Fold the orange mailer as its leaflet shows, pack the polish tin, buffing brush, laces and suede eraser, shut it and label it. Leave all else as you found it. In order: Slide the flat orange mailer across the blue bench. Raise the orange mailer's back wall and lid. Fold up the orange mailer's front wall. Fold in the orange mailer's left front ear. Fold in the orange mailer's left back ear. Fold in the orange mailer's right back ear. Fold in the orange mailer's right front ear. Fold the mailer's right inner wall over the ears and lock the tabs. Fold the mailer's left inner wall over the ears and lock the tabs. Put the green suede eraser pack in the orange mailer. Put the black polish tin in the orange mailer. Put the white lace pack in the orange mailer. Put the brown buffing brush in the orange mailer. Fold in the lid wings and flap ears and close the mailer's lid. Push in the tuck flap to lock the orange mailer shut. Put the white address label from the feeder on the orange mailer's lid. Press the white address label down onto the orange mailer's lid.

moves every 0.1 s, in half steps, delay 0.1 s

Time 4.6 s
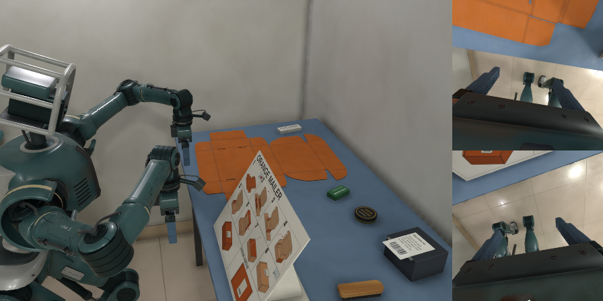C527 R461679485500600499516499401110e441633413 L463679587500600499516499401110e408635638

hold
R500496500 L500496500
R500486500e500486500 L500486500e500486500
R500472500e500470500 L500472500e500470500
R500458500e500458500 L500458500e500458500
R500450500e500454500 L500450500e500454500
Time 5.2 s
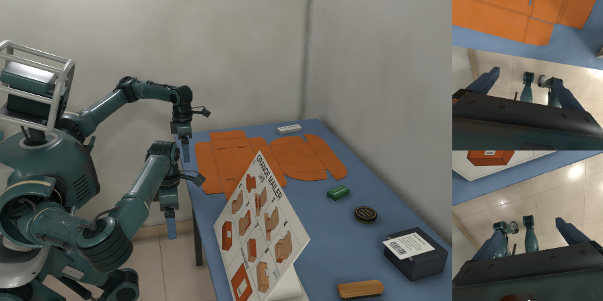C527 R461673485500600499516499401110e441628413 L463673587500600499516499401110e408629637

R500446500e500452500 L500446500e501452498
R500450500e500454500 L500450500e500454500
R500456500e500456500 L500456500e500456500
R500456500e500456500 L500456500e500456500
R500454500e500454500 L500454500e500454500
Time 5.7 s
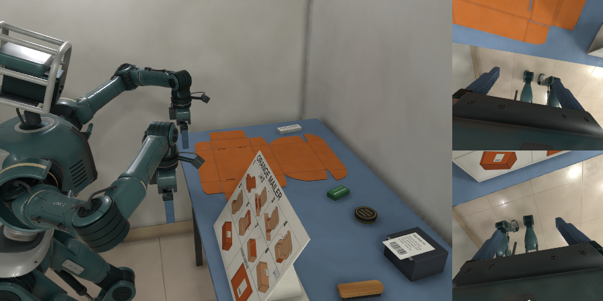C527 R461661485500600499516499401110e441618413 L463661587500600499516499401110e408620637

R500456500e500456500 L500456500e500456500
R500458500e500458500 L500458500e500458500
R500460500e500458500 L500460500e500458500
R500460500e500458500 L500460500e500458500
R500466500e500460500 L500466500e499460502
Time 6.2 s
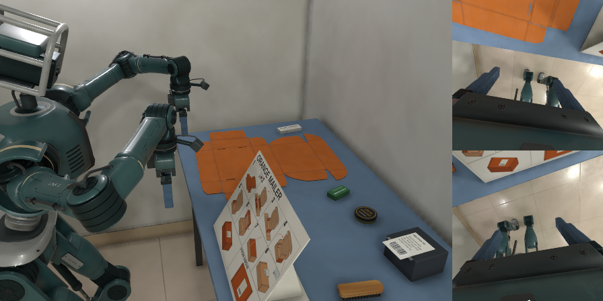C527 R461649485500600499516499401110e441606413 L463649587500600499516499401110e408608637

R500478500e501470498 L500478500e499470502
hold
hold
hold
hold
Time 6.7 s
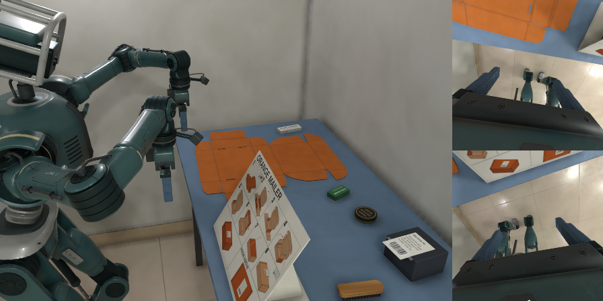C527 R461646485500600499516499401110e441600413 L463646587500600499516499401110e408602638

hold
hold
B500503500
B501508501
B501513502
B501517502
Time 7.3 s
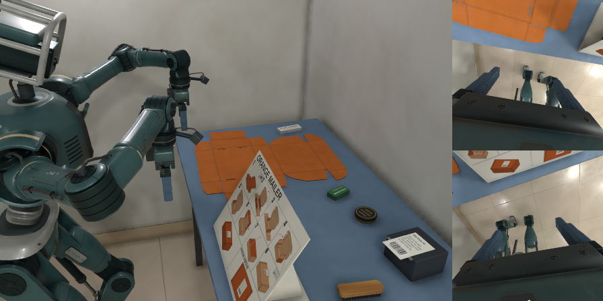C527 R461646487500600499516499401110e441600416 L462646589500600499516499401110e407602641

B502521503
B502525503
B502528504
B503532504
B503534504
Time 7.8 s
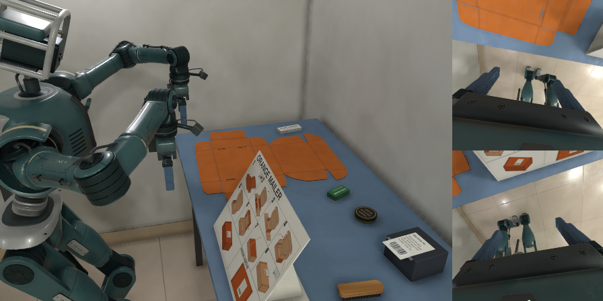C527 R461646501500600499517499401110e441600431 L461646603500600499517499401110e405602655

B503535504
B503537505
B503538505
B503538505
B503538505
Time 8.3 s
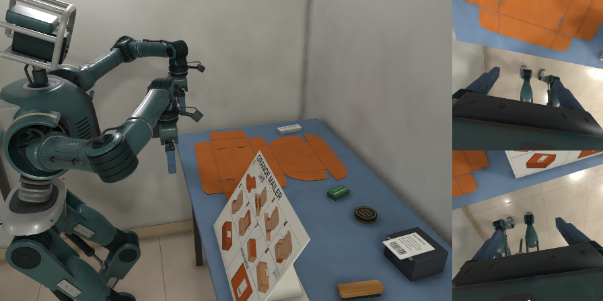C527 R459646522500600499519499402110e441600452 L458646624500600499519499402110e401602675

B503537505
B503535504
B503532504
B502529504
B502527504
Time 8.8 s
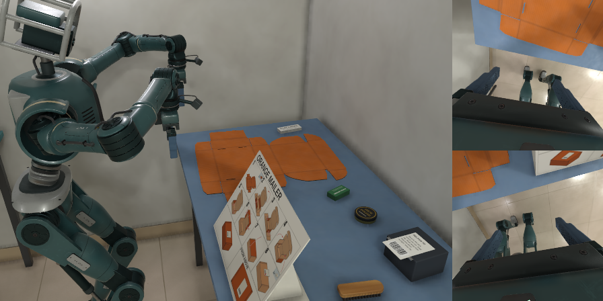C527 R458646542500600499520499402110e441600471 L454646645500600499521499402110e397602694

B502523503
B502519502
B501515502
B501511501
hold
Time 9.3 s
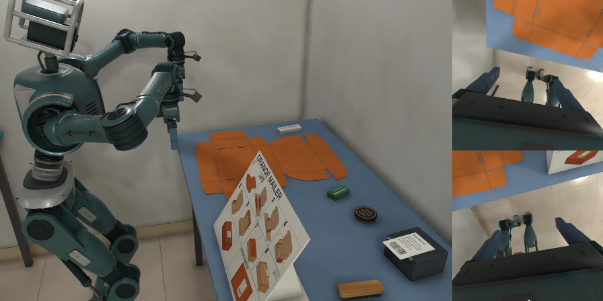C527 R457646553500600499521499402110e441600480 L452646655500600499521499402110e395602703

hold
hold
hold
hold
hold
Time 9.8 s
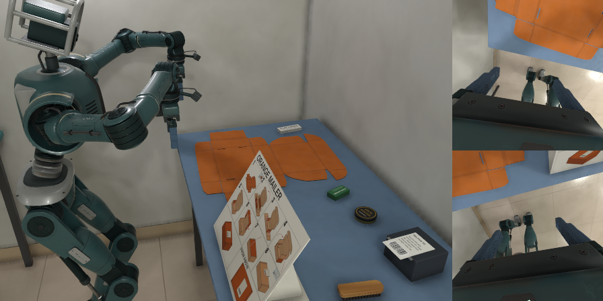C527 R457645554500600499521499402110e441600482 L452646657500600499521499402110e395602704

R501502503502502501500
R499502512505504503500
R497504525508508506500
R497508537513512509500
R495510550519518515500
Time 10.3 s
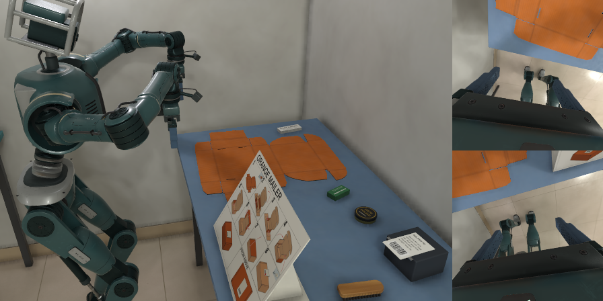C527 R457646558497600504517504402110e442601483 L452646657500600499521499402110e394602704

R493510563522524520500e515512517
R492508575526528525500e515510520
R492506586528534529500e519518525
R494502598532540534500e521524529
R500498607535546541500e522528532
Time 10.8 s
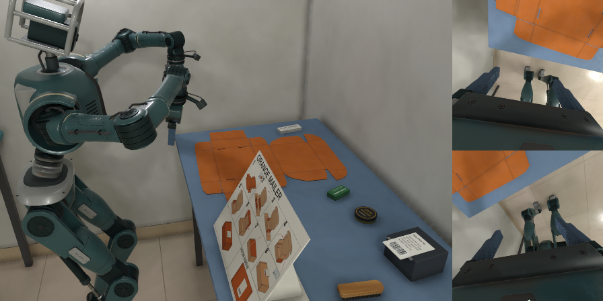C527 R455649577480594529488527404110e447605490 L452646657500600499521499402110e395602704

R506492615535554548500e522532535
R514488621534558557500e523538540
R525482623534562564500e520542538
R539480624533568571500e520548545
R556480621532574578500e517550546
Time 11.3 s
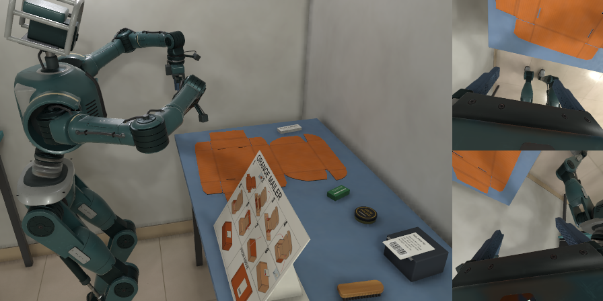C527 R459646608466564569429530437110e453615500 L452646657500600499521499402110e394602704

R575484614532576585500e513558545
R592492602532578592500e511562551
R609506589531578596500
R621520575529580602500
R625532559530580608500
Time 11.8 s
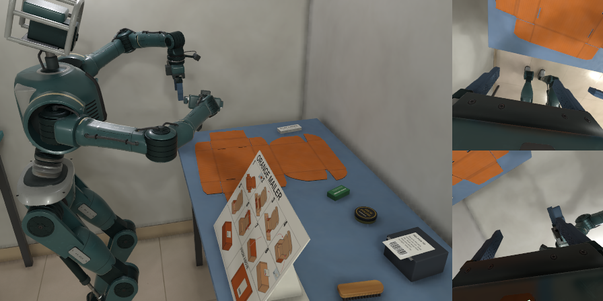C527 R481645636493521597406465501110e456631514 L452646657500600499521499402110e394602704

R620548544532578612500
R609564531535578616500
R591574523536574617500
R568584518539570614500e486538563
R549592509539568609500e486530563
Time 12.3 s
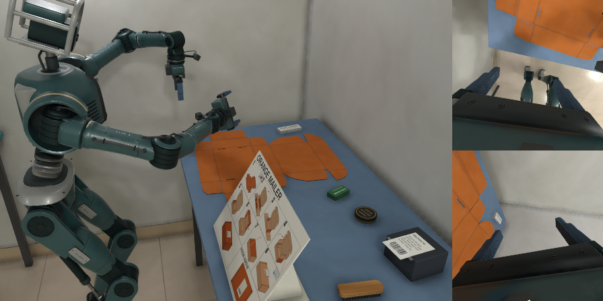C527 R507658645542511590483403520110e454641527 L452646657500600499521499402110e395602704

R534590499538570601500e485524558
R526574486534572591500e486516549
R519544472528568575500e492504536
R512520465521560561500e497492525
R504516459519558554500e499488519
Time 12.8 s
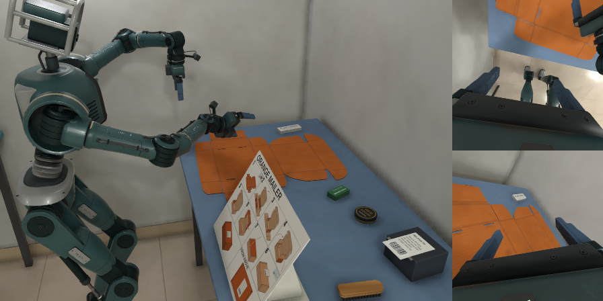C527 R517678642573540556564432465110e451646542 L452646657500600499521499402110e395602704

R501528450516558555500e500490517
R498546436516562562500e501494513
R499560427515564563500e500496507
R495562426515564559500e499498504
R485556437513556552500e501498506
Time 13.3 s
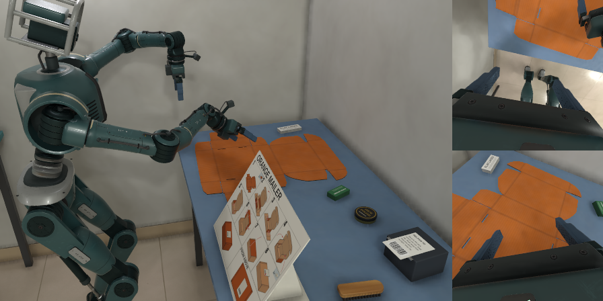C527 R517688626565572524556475421110e451645544 L452646657500600499521499402110e394602704

R478548444509550547500e499500502
R477538455506542541500e499500504
R477530467505536532500e499498502
R478522475504528527500e501498503
R482514480501520520500
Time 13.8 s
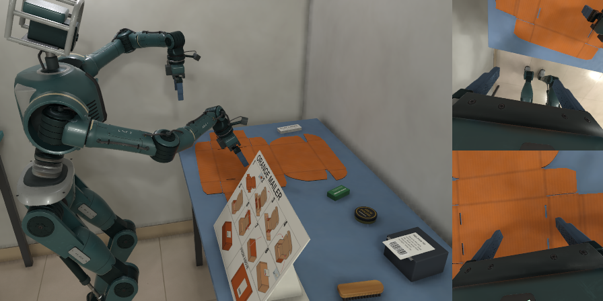C527 R511699614541591508523498403110e451645544 L452646657500600499521499402110e394602704

R489508488501514513500
R493506495
hold
R501500498500500500500
hold
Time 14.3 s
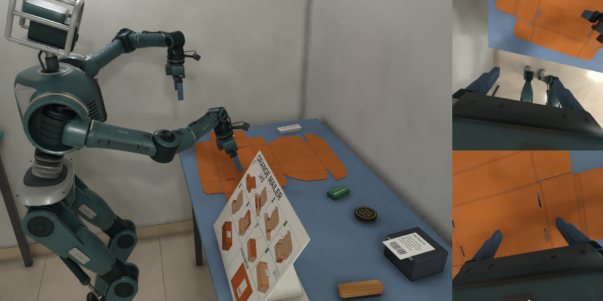C527 R509701611534594505515500401110e451645544 L452646657500600499521499402110e394602704

hold
hold
L516516499499500497500
L534536499502502494500
L556560497502502489500
L571576495503502485500
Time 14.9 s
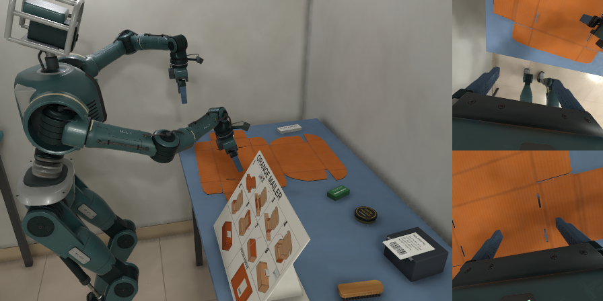C527 R509701611534594505515500401110e451645544 L459653656504600500521499402110e398604703

L581586495503502485500
L584588494504504483500e541532475
L584588494502504482500e541532472
L583588496502504482500
L583588496502504482500
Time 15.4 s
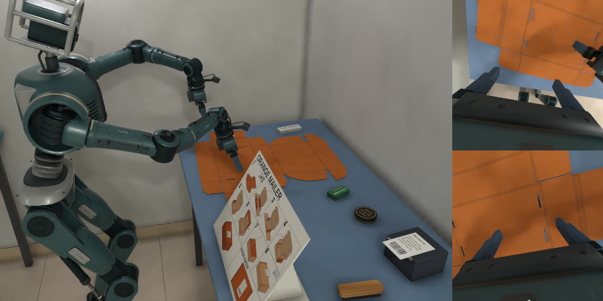C527 R509701611534594505515500401110e451645544 L480676655518598502518499402110e409614696

L584588494504502483500
L583584496504502483500
L581582495502504482500
L564566495503502485500e531536458
L544546496502502489500e523522467
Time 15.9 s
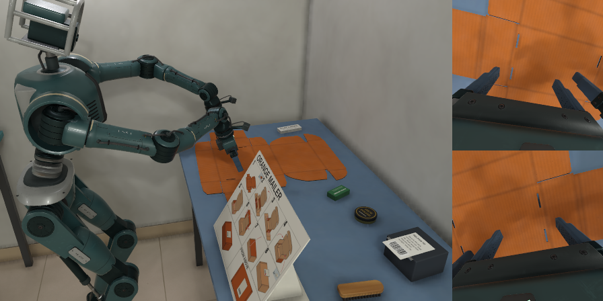C527 R509701611534594505515500401110e451645544 L500697653531595504515500401110e419626684

L524524500
L509508501
hold
hold
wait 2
R497524505 L499522502
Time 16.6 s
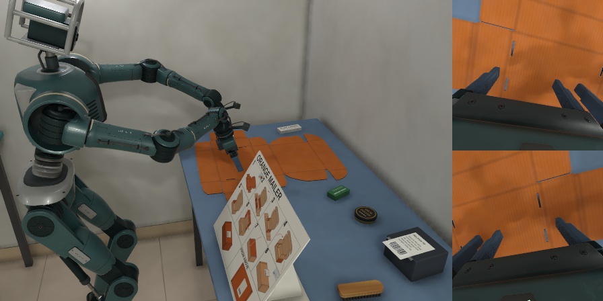C527 R509701611534594505515500401110e451645544 L504700653534594505514500401110e420628682

R494546508 L498544503
R494552508 L498550503
R498542506 L499542502
R498534503 L499534502
R500526500 L500528500
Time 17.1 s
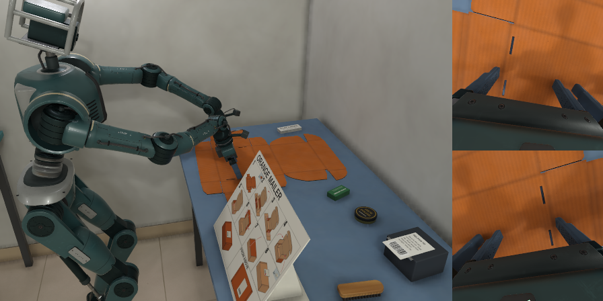C527 R508711613534594505515500401110e448649548 L503711654533594505514500401110e420634680

R500520500499502502500 L500518500
R497520498 L496518499
R482518488500500507500 L481518489499498504500
R464518475499498512500 L460518477499496512500
R446520465499496516500e507520440 L439520465499496516500e493496510
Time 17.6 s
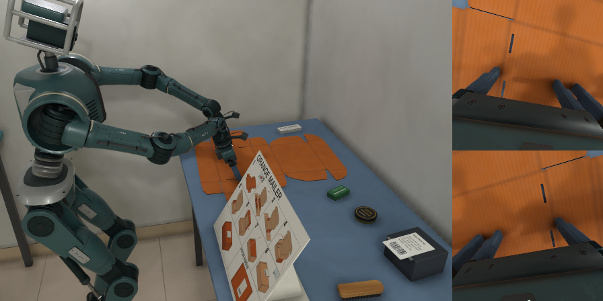C527 R506712612534594504515499401110e448650546 L502711653534594505515500401110e419634681

R438520460499496519500 L428520460498496518500e494492513
R435520458499498519500 L423520460498496518500
R435520458499498519500 L423520460496496519500
R432520458498498521500 L422520459496496519500
R432520458498498521500 L422520459496496519500
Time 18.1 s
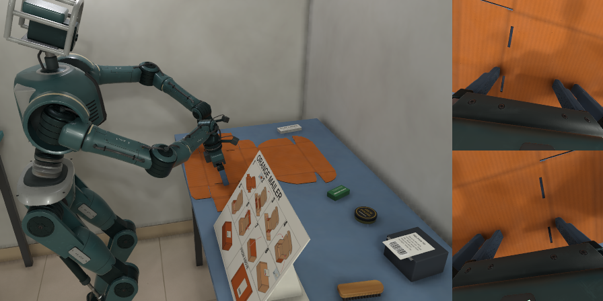C527 R491712603522598503520499402110e449654531 L485711643522598504519500402110e417631685

R432520458498498521500 L422520459496498519500
R433520456496496519500 L422520459496498519500
R432520458498496518500 L422520459496496519500e500502500
R435520458498498518500 L423520460496496519500e502502497
R439520461498498518500 L429520461496498519500e499510497
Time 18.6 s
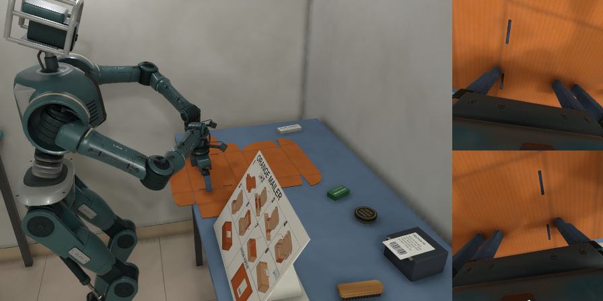C527 R475712593509600501523499403110e447657520 L467712633509600502524499403110e416631686

R448520467497498515500 L439520468496498517500
R466518479499498512500 L462518481
R482516490 L480514494
R491500496499504504500 L493498500499504504500
R491482496501506503500 L499476502501508503500
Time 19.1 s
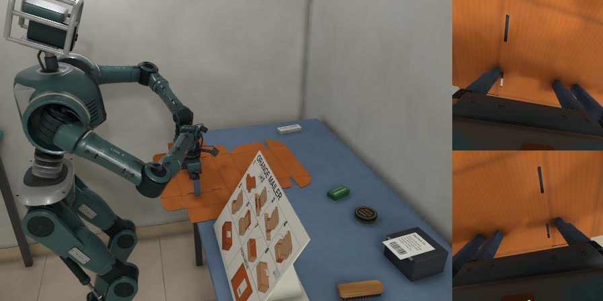C527 R467712589501600499525499403110e446658516 L458712628501600500525500403110e416632686

R487472501502506501500e506488492 L506452509497506498500
R479472505502504501500 L510438517495502494490
R459486511 L515434527491500489500
R437494518 L523436533484496484500
R408500524 L537452542474490477500e444486554
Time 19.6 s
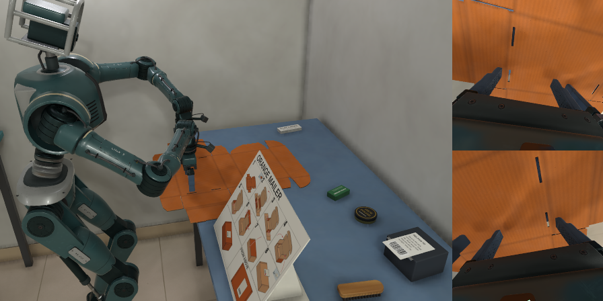C527 R462708589500600500521500402110e446657516 L460700631505600496522495403100e413626691

R394502527 L549468548466486472500e433498556
R409504523 L558476554458484469500e429510551
R434506518 L564474559455482467500
R463514511 L567474561454482464500
R479522505 L568472564454482464500
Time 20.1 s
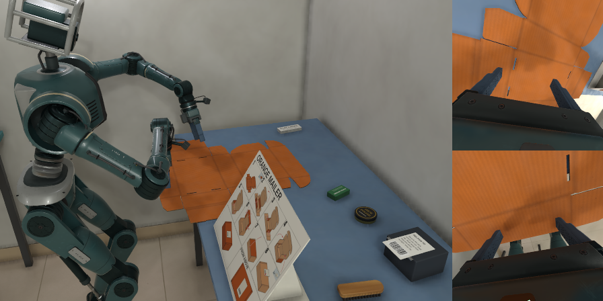C527 R438708596500600500521500402110e442664522 L475689646535587464528454416100e392628707

R494532501 L567468565453482463500
R500538500 L567466565453482463500
R503538499 L569466566454480464500
R503534499 L567468568454480464500
R501522498 L560480558457484468500
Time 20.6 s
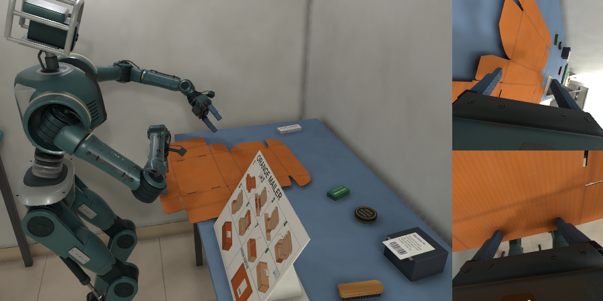C527 R437715596500600500522500402110e441667521 L492681662564553444520419445100e385638708

L552496548459488472500
L545526531460492477500e531596434
L538554516462496484500e544596414
L528566505471498490500e550572416
L519556496477500494500e550540430
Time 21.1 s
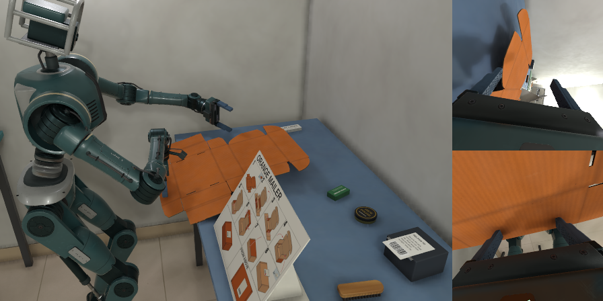C527 R437718596500600500522500402110e440667521 L506686674578513438503401484100e393664690

L511532495488500497500
hold
hold
hold
L515500486
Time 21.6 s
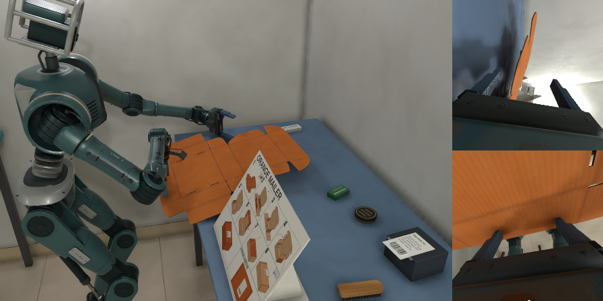C527 R437718596500600500522500402110e440667521 L507692673578506438501400491100e397666684

L528500470499498502500
L542500453
L547502450500496500500
L544500453
R501500503 L534500465
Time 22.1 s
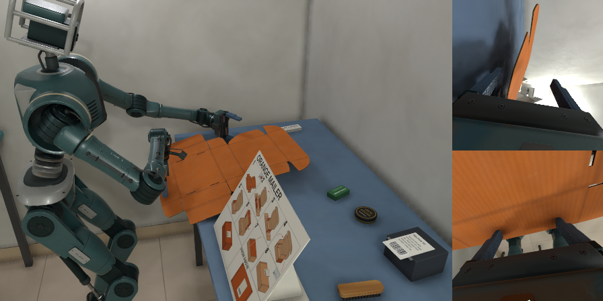C527 R437718596500600500522500402110e440667521 L515692665579506439502400492100e403665678

R503494514 L521498480500498500500
R506486526500498500500
R507482536500496500500
R507482536500496500500
R506482531501496498500
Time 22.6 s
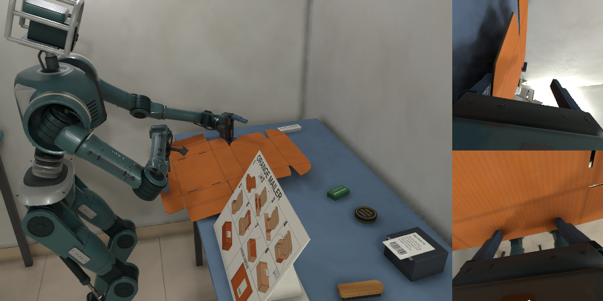C527 R438715602500600500523500403110e441666528 L520692660580506440502400492100e407664674

R505480521
R507472512502498494500
R510466507502498489500 L500500500
R518468502506500485500
R528476498506500480500
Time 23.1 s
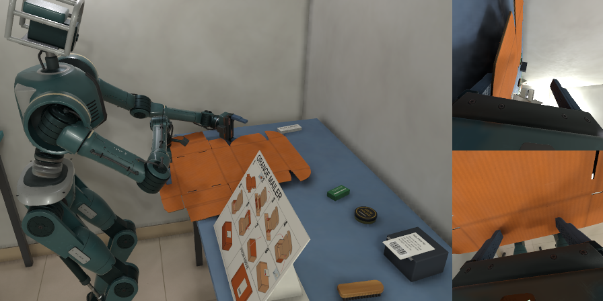C527 R440709606504600501525499403110e443664531 L520692660580506440502400492100e407664674

R554482491509500470500e516478477
R577486490509500458500e517476468
R594486487512500450500e514476461
R594488487513500449500e510482461
R578494488513500456500
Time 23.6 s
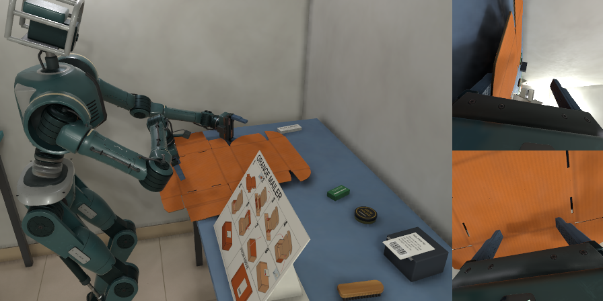C527 R458704603539591510525500403110e447658522 L520692660580506440502400492100e407664674

R553506493508500467500
R534524497505500475500
R523538499505500482500
R514544500505500486500
R509538501503500488500
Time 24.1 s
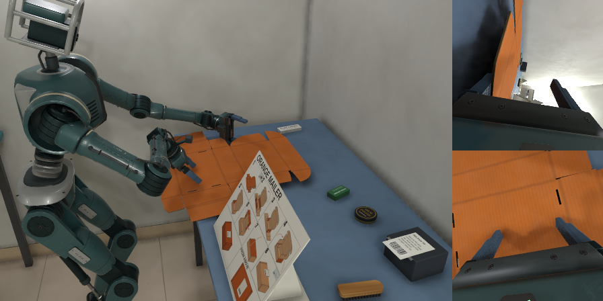C527 R470709602561577516525500403110e445661518 L520692660580506440502400492100e407664674

R503528502
hold
hold
L498488499511504495494
L495474497522508486484
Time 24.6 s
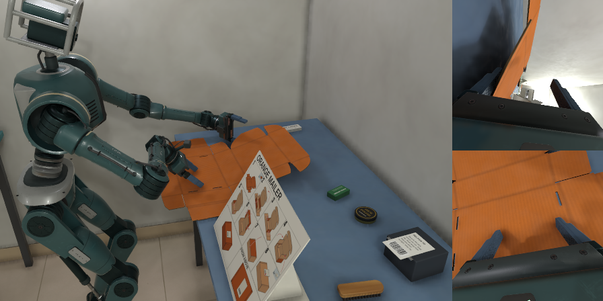C527 R471711602566573517525499403110e444662519 L519692660580506440501400492101e407664674

L486458495534512475500
L477450491544516467488
L464454485546520464500
R498520499 L453462480545522463491e460500541
L443472478543524462500
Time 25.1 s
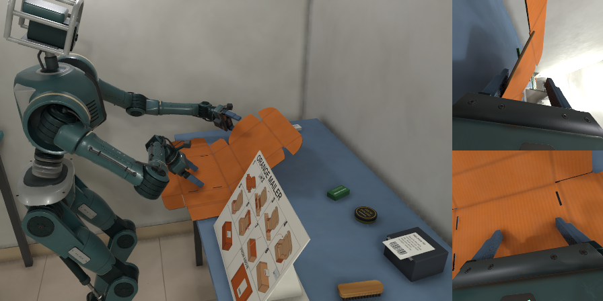C527 R471710602566573516524499403110e444662519 L514682657573508433475411463076e401665681

L437478476542528461493
L430484479540530459500
L427490479535532459500
L424498480533534459500
L421506477529536457500e467504516
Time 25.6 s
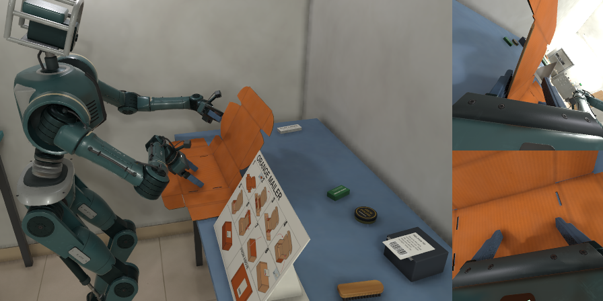C527 R471711602566573516525499403110e444662519 L495675651556511418432450447061e389667690

L417512477528538456500
L409520477527540458500
L400534475524542465500
L394548474520542470500
L410550479516534480500e463504511
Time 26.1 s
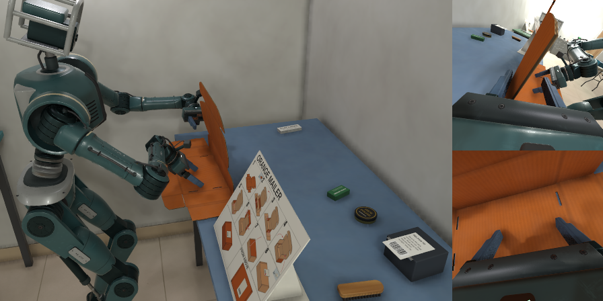C527 R471711602566573517525499403110e444662519 L473679646532515407407490466061e381668693

L436540488511522488500e472498510
L467522495505510496500
L494506498
L524490507495494507500
L553478515492486512500
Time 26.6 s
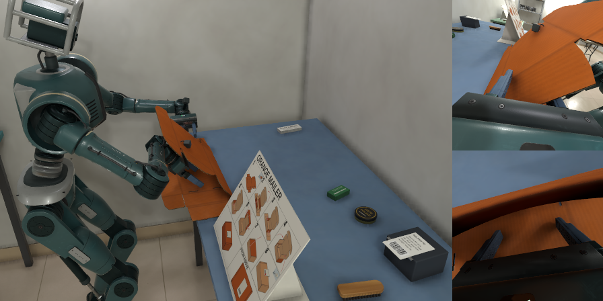C527 R471711602566573517525499403110e444662519 L459686643518520404402502482061e375668695

L587470528489476519500
L608470540485470526500
L610482549485472529500
L593496549489476526500
R500520500497500515500 L564504549495482518500
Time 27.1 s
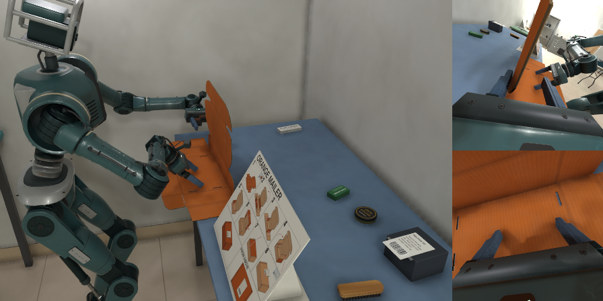C527 R471711602566573516525499403110e444662519 L482680652535515407409480463061e391665689

R500520500495500525500 L538508550499486512500e528478502
R498520499492502533500e512486508 L516512562503490507500e514476512
R496520499491502538500 L499514572507492505460
R489522498492502540500 L484510559511494502460
R482522498492504540500 L471506536514494505460
